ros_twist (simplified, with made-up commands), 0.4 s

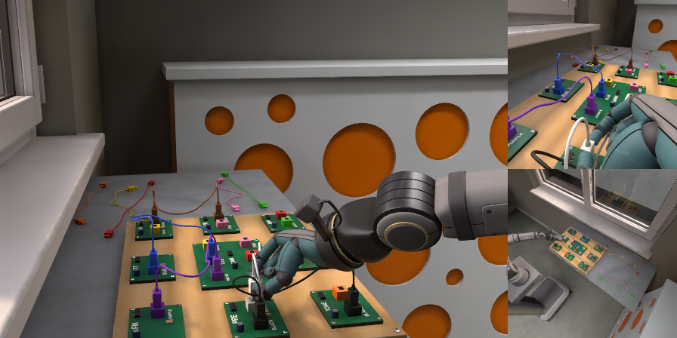R 565 -13 848, 69 -4 -72, 0 -100 6, 3, tips 15 27 91, 15 48 92, 6 37 53. Base. Camera 671 601 1133, -17 -96 -22, -98 18 -1

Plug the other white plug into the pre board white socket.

twist: {linear: {x: 0.000, y: 0.000, z: 0.000}, angular: {x: 0.00, y: 0.00, z: 0.00}}
gripper: {position: 0.000}
thumb: {thumb_x: 0.004, thumb_y: 0.022, thumb_z: -0.013}
index: {index_x: 0.004, index_y: -0.020, index_z: -0.014}
middle: {middle_x: 0.000, middle_y: 0.000, middle_z: 0.000}
cmd_vel: {linear: {x: 0.000, y: 0.000}, angular: {z: 0.000}}
